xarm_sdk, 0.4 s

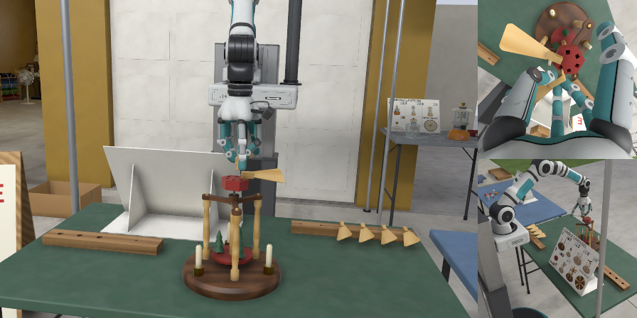R 709 89 302, 0 0 -100, -7 -100 0, 8, tips 0 -13 146, 89 -29 145, 7 10 146, -7 10 146, -89 -29 145. Base. Camera 1734 235 529, -97 -14 -22, -15 99 3
arm.set_servo_cartesian([708.7, 89.2, 301.8, -179.8, -0.1, -4.0])
arm.set_gripper_position(45)
arm.move_thumb(0.0, -12.8, 146.0)
arm.move_index(88.7, -28.7, 144.8)
arm.move_middle(7.0, 9.8, 146.4)
arm.move_ring(-6.7, 9.7, 146.3)
arm.move_little(-89.0, -28.7, 145.0)
base.move(0.0, 0.0, 0.0)

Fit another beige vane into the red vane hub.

arm.set_servo_cartesian([708.3, 89.0, 298.9, -179.8, -0.2, -3.6])
arm.set_gripper_position(0)
arm.move_thumb(0.0, 1.7, 137.8)
arm.move_index(88.8, -28.6, 144.7)
arm.move_middle(1.2, -1.7, 139.1)
arm.move_ring(-1.2, -2.1, 138.9)
arm.move_little(-89.5, -28.6, 145.3)
base.move(0.2, 0.2, 0.0)
